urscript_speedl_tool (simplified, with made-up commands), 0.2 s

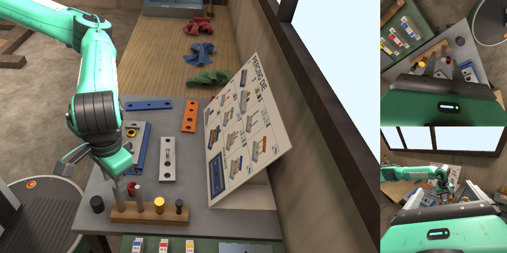R -311 259 238, 83 15 53, 55 -11 -83, 110. L -146 515 351, 0 100 0, -73 0 68, 39. Camera 671, 4 69 72, 100 -5 0

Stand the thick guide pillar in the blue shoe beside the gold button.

right: speedl(in_tool([0.000, 0.000, 0.000, 0.00, 0.00, 0.00]), a=5)
right: rq_move(0)
left: speedl(in_tool([-0.006, -0.004, 0.148, 0.00, 0.00, 0.00]), a=5)
left: rq_move(165)
